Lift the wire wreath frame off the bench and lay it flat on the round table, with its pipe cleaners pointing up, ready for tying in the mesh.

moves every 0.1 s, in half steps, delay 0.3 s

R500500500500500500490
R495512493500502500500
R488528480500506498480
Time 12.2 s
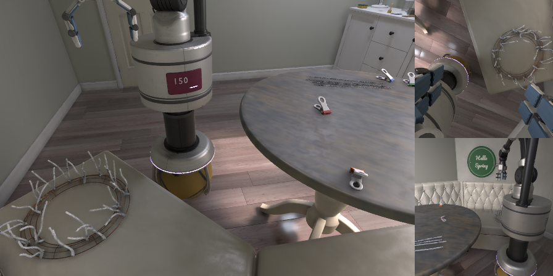C536 R435538409500600500407500463120e456434478

R478552465501512496500
R472574454503518496481
R468588449503522494500
R468592449501524494487
R468592451499526494500
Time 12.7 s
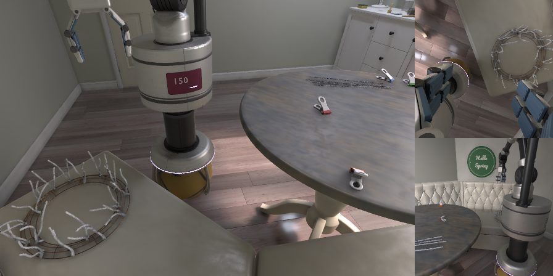C536 R431548402502600501404502470092e451439467

R468594451499528494483
R470596452499530492500
R472598454499532492488
R474598456499532492500
R473598458497532494483
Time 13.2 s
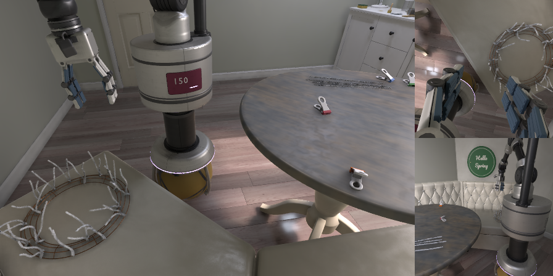C536 R424570391508600501401508491070e443451451

R475600460497532494500
R477602461497530494485
R479604463497528494500
R478604467497528494500
R483600474497526494500
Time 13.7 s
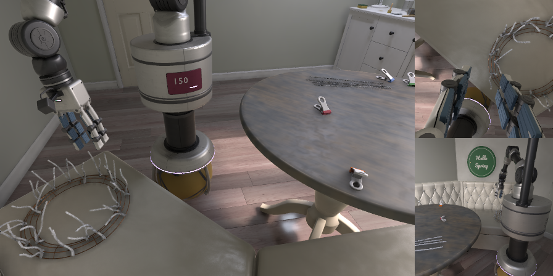C536 R417599379516599497404516522046e431477433

R487594478497522496500
R492578485496516497500
R495562491496510497500
R499538496496506499500
R498516498
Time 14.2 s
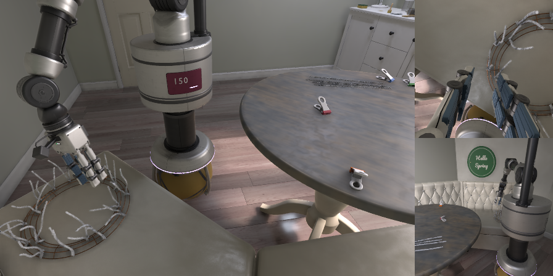C536 R413624372520598492411521541040e425500427

hold
R500500500500500500500
hold
R500518500
R502544498
R505574495
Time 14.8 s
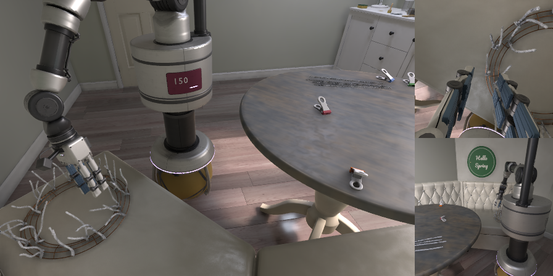C536 R413629372520597490412522543040e424504427

R509596493
R511608493
R511612493500500500497
R504602497
R494582501498500500492
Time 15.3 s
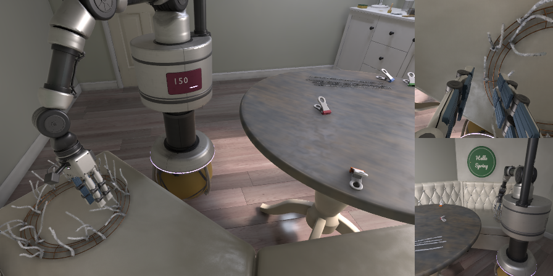C536 R414645371520597491412522543040e425524425

R490560503
R492542501
R498530500
R502522500
R502514500
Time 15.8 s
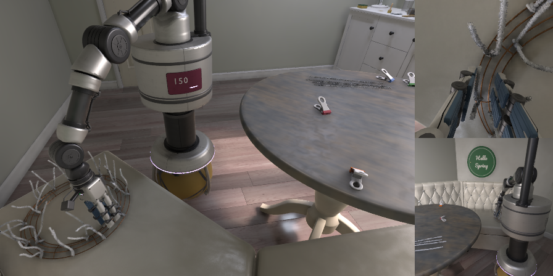C536 R414666370521597491412523543032e427546429

R502510500
hold
hold
R504510501500500500468
hold
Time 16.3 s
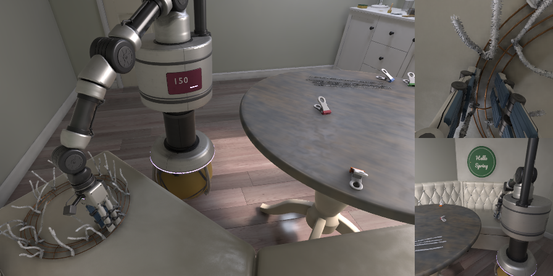C536 R414670370520597490412522543032e428553432

hold
hold
hold
hold
hold
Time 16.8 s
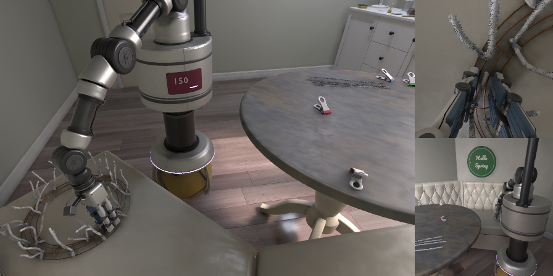C536 R414670370520598491412522543020e428553432

hold
R500502502
R500490502
R500472502
R498450500
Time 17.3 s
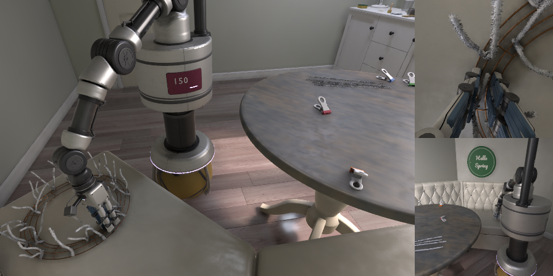C536 R414670370520597490412523543018e428553432

R498440500
R500446500
R502462500
R502480500
hold
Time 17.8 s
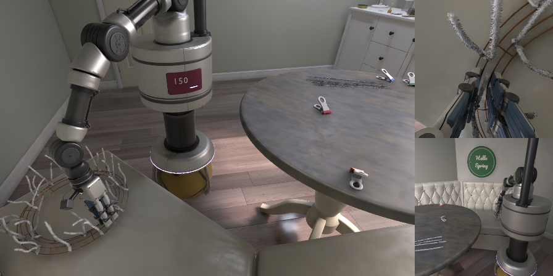C536 R414662370520597490413523543018e426540428

hold
R500498500
R512486502
R527472506
R545454508
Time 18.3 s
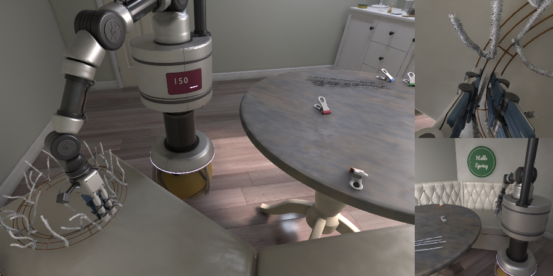C536 R414657370521597490413523543018e425534427

R559442512
R571430513
R579424516502498500500
R582422519502496500500
R584422523502494500500
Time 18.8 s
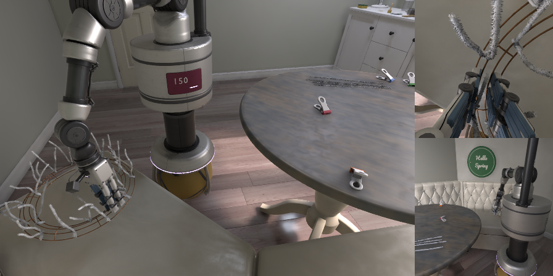C536 R426645373520597490413523543018e431515423

R583424525502492500500
R583426527502490500500
R583430529502488500500
R587430532502486500500
R589432532502486500500
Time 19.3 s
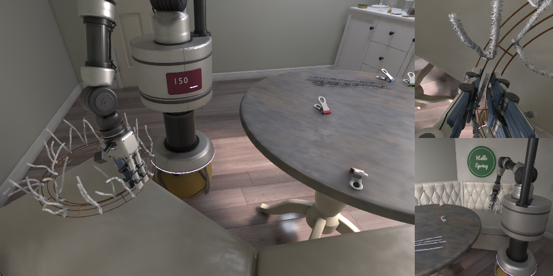C536 R448625379520598491410522539018e444490423

R588436534502486500500
R588440534502486500500
R592440536500484498500
R594442537500484498500
R594446537502484500500
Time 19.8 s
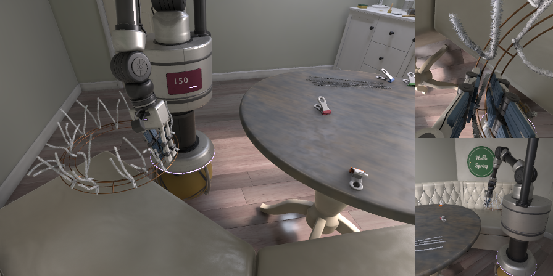C536 R468609387521598493407522529018e456475428

R594450539502484500500
R596452539502482500500
R596452539500482500500
R597456541500482500500
R597462543500484500500
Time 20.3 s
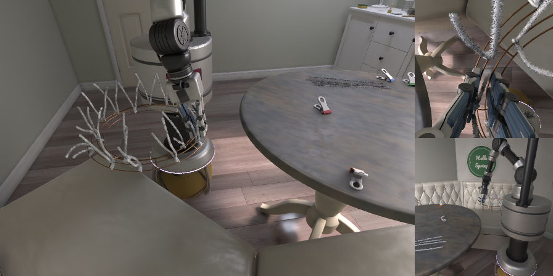C536 R495594398522598497403522514018e475459439

R599464543502482500500
R599466541502482500500
R600468539500482500500
R603472542500482500500
R603476544500482500500
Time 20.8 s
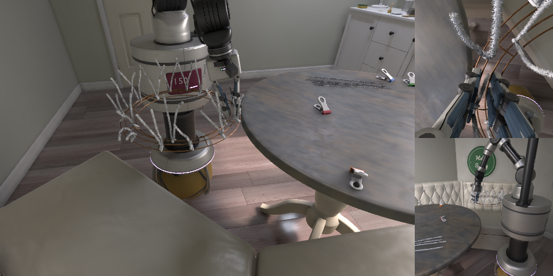C536 R521583409522598501402522498018e488453450

R605480544500482500500
R603484544500482498500
R603488544500482498500
R605492544500482500500
R605494542500484500500
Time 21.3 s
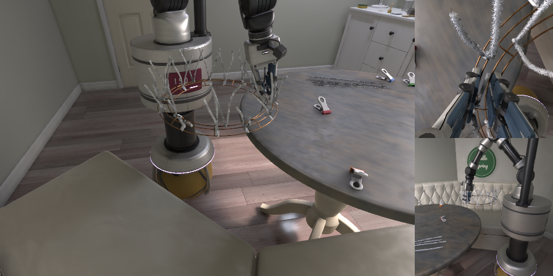C536 R548577421522598504404522482018e501452459

R607496542500484500500
R604496540500484500500
R604496540500484500500
R606496540500484500500
R608498540500486500500
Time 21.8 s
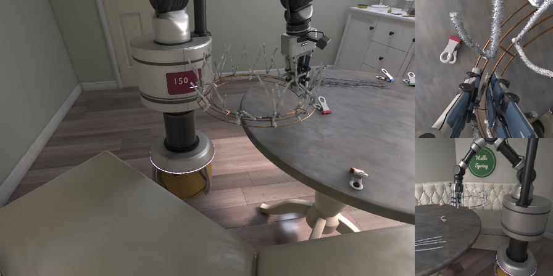C536 R573576431521598507407522469018e512456464

R608500539500486498500
R608504539500488498500
R606512536500488500500
R602524534500490500500
R586542523500494498500
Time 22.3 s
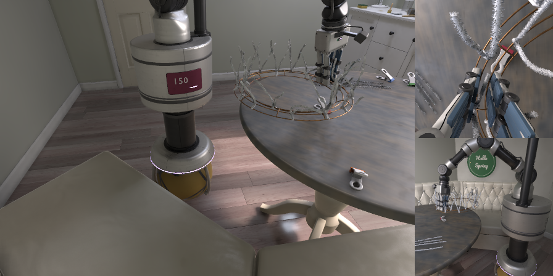C536 R601576442520597510412522457018e527467469

R569556515
R541560507
R518558502498500500500
R504550499
R498542498
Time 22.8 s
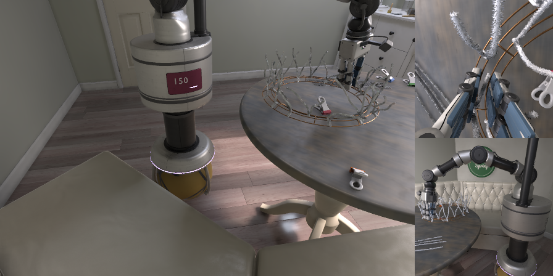C536 R624585449519597512415523452018e541489471

R498530498
R498520498
R500512500
R500508500
hold
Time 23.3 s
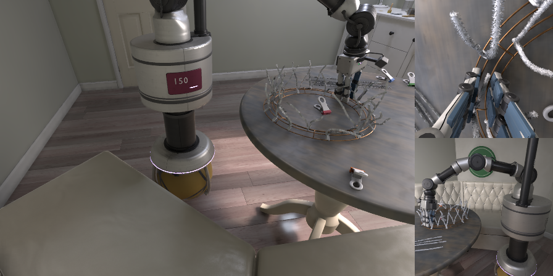C536 R625597449520597512415523452018e544499471

R498502500
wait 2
R498498500500500500512
R496492499500500500513
R498480500
R500468500500500500513
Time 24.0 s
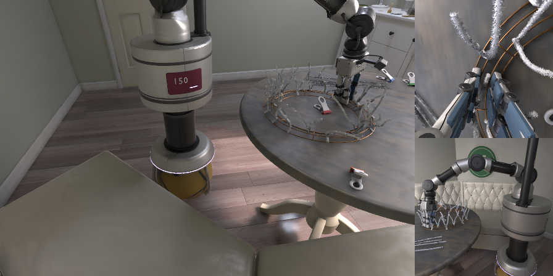C536 R625598449520597511415523452018e544500471

R506452503
R509434505500500502505
R503414504
R494398501500500500500
R488390496
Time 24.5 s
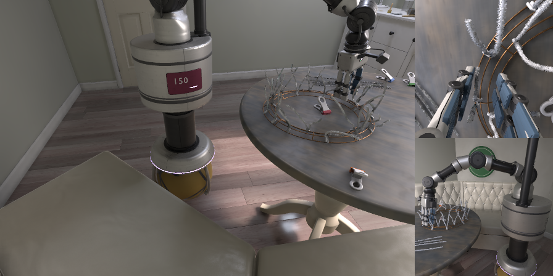C536 R625592449520597511415523452038e543496471

R487388492500500500506
R487390492
R485394492500500500527
R487408492
R489434494
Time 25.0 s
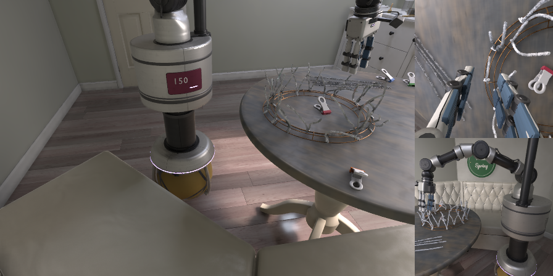C536 R623563449520597511415523452046e537479473

R496466497
R498488500
hold
hold
hold
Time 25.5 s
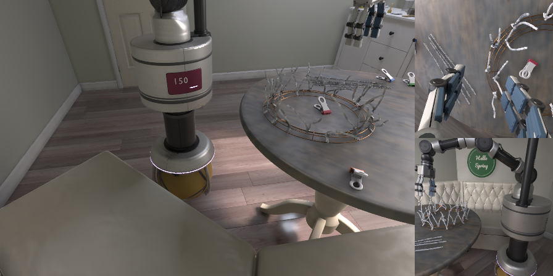C536 R621545448520597511415523452070e533473474

hold
hold
hold
hold
hold
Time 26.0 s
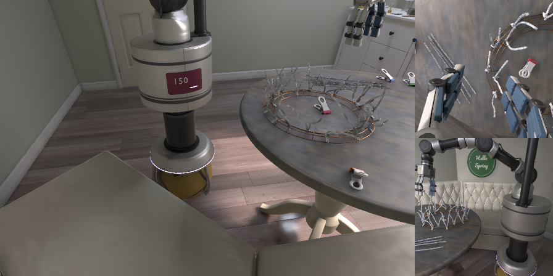C536 R621545448520597511415523452070e533473474

hold
hold
hold
hold
hold
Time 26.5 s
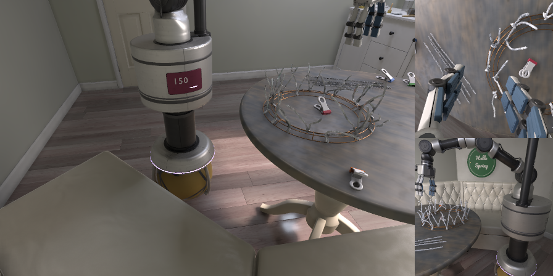C536 R621545448520597511415523452070e533473474

done
